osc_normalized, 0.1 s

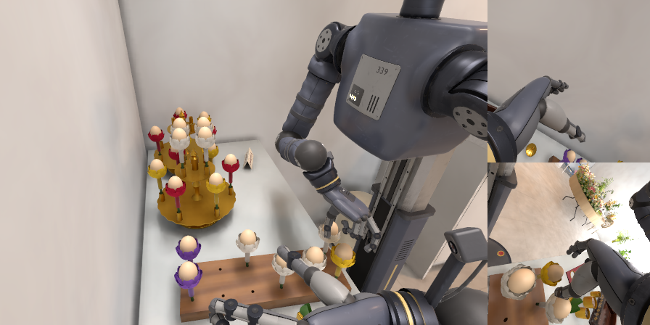R 178 134 193, 6 24 -97, -71 69 13, 77, tips 15 0 124, 24 93 125, 6 93 125, -10 40 67, -21 39 60. L 479 323 407, 54 -83 -16, -84 -53 -10, 96, tips 15 12 123, 21 -106 124, 4 -106 125, -13 -107 122, -28 -104 102. Base. Camera 554 507 691, -24 -81 -53, -96 26 3

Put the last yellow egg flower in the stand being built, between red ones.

[0.000, 0.000, 0.000, 0.000, 0.000, 0.000, -0.61, 0.000, 0.000, 0.000, 0.000, 0.000, 0.000, 0.000, 0.000, 0.000, 0.000, 0.000, 0.000, 0.000, 0.000, 0.000, 0.000, 0.000, 0.000, 0.000, 0.000, 0.000, -1.00, 0.000, 0.000, 0.000, 0.000, 0.000, 0.000, 0.000, 0.000, 0.000, 0.000, 0.000, 0.000, 0.000, 0.000, 0.000, 0.000, 0.000, 0.000]
